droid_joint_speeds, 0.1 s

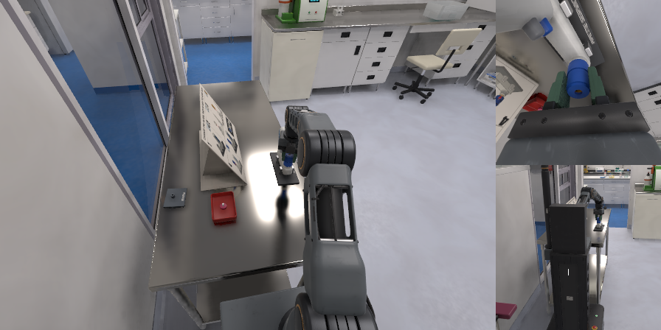R joints 12 52 64 0 64 12, 634 -122 115, 0 0 -100, -40 -92 0, 31. Torso joints 565. Base. Head -10 45. Camera 20 152 720, 70 -12 -71, -17 -99 0

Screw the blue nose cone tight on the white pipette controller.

[-0.01, 0.00, 0.00, -0.04, 0.00, 1.94, 0.73, 0.000, 0.000, 0.000, 0.00, 0.00, 0.00]
